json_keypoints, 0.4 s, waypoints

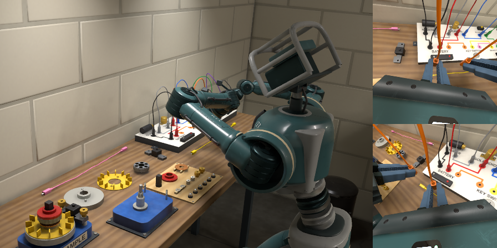R 452 -257 950, 54 56 -63, 72 -70 -1, 11. L 454 -164 952, 74 -19 -64, -26 -97 -1, 11. Base. Camera -268 1260 1523, 45 -83 -34, -87 -49 6
{"right": {"points": [387.4, -323.4, 1025.8, 440.8, -246.0, 949.7, 462.7, -267.4, 949.5]}, "left": {"points": [364.9, -140.5, 1029.4, 450.0, -178.7, 952.3, 458.0, -149.0, 952.6]}, "base": [0.0, 0.0, 0.000]}

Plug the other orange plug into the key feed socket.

{"right": {"points": [387.3, -323.4, 1025.8, 444.5, -249.7, 949.7, 458.9, -263.7, 949.6]}, "left": {"points": [364.7, -140.2, 1029.6, 451.2, -173.2, 952.6, 456.4, -153.9, 952.7]}, "base": [-8.6, -55.5, 0.000]}
